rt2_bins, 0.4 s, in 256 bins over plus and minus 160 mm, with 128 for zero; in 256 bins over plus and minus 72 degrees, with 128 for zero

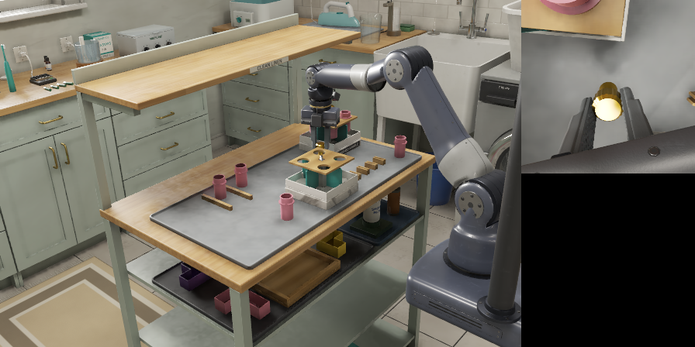R 638 -119 79, 0 0 -100, -92 -40 0, 29. Base. Camera -414 1158 761, 65 -63 -42, -71 -70 -5

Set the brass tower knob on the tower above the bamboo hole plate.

0 107 153 163 128 128 155 211 128 128 128
